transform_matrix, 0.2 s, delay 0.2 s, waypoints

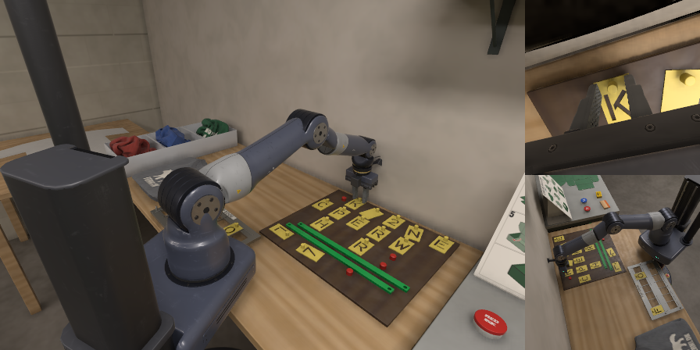R 701 -280 28, 12 -6 -99, -41 -91 0, 32. Base. Camera -352 -372 625, 80 40 -45, 44 -90 -1
matrix: 0.902 -0.414 0.124 0.701 -0.410 -0.910 -0.056 -0.280 0.136 -0.001 -0.991 0.028; gripper: 0.032
base: 0.000 0.000 0.000

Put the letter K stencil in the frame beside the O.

matrix: 0.902 -0.414 0.124 0.701 -0.410 -0.910 -0.056 -0.279 0.136 -0.001 -0.991 0.029; gripper: 0.007
